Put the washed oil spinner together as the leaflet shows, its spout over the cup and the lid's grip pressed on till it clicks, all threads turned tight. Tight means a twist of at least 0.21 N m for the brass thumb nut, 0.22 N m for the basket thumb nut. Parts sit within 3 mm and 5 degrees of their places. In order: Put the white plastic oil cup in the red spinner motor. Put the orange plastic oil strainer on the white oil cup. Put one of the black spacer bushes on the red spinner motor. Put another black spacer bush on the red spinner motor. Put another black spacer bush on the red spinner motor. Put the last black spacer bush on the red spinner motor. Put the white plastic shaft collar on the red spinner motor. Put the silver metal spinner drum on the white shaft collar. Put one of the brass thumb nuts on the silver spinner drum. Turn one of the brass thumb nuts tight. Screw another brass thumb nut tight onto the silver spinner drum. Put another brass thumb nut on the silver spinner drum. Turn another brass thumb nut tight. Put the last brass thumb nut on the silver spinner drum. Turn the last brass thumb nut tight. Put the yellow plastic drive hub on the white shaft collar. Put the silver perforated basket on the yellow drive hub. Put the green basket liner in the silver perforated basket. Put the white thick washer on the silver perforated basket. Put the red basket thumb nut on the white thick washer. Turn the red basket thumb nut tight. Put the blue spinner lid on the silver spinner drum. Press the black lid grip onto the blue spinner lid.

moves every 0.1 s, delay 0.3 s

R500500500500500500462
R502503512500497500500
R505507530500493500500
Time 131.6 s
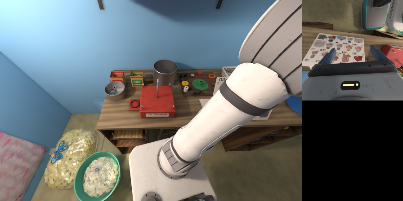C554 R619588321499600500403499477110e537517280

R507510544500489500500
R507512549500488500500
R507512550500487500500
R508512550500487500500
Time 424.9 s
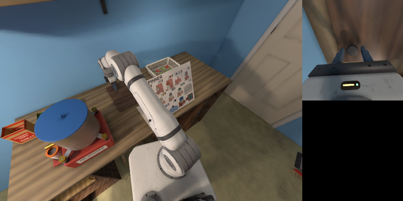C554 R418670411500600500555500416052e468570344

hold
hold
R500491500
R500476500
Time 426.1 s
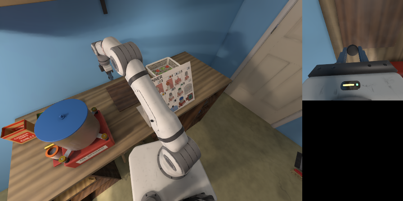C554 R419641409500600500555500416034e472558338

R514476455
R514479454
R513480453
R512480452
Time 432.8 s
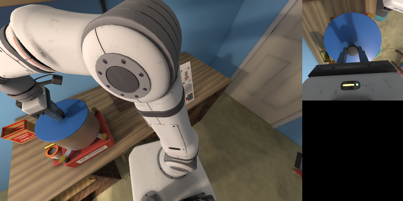C554 R401600304500600500553500415034e489521281

R499500501
R499500501
hold
R500501500
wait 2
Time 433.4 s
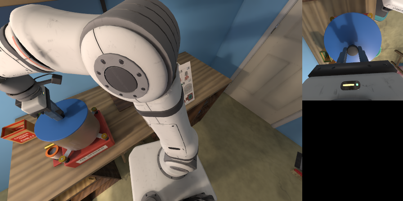C554 R401600305500600499553499415034e489521281

R500501500500500499526
hold
hold
hold
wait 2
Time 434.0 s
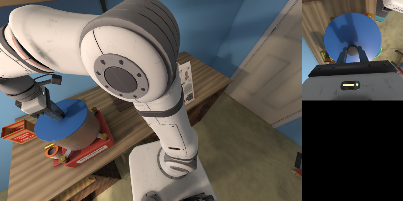C554 R401600305500600500553500415039e489521281

hold
hold
R502490499
R506473497
R519469493
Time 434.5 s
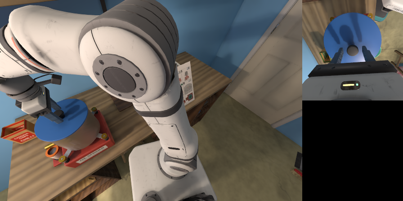C554 R401600305501600499553499415060e488521281

R536481487
R547494483
R551501482
R546503483
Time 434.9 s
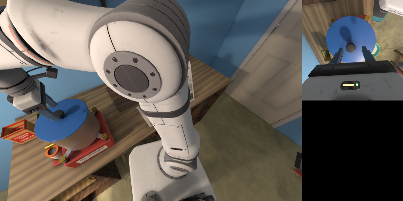C554 R405592303501600499553499415060e494519280

R538503486
R525502491
R511501496
hold
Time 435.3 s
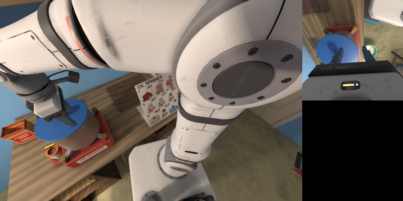C554 R425591296501600499553499415060e514515274

hold
hold
hold
hold
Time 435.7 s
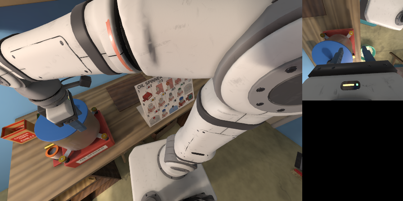C554 R432591293501600499553499415060e520515272

hold
hold
hold
hold
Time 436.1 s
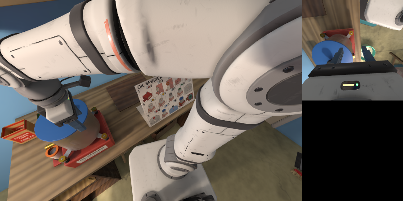C554 R432591293501600499553499415060e520515272

hold
hold
hold
hold
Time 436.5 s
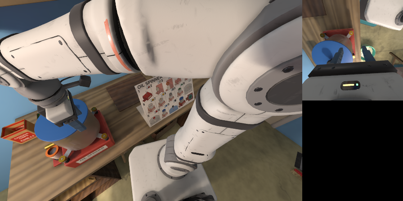C554 R432591293501600499553499415060e520515273

done
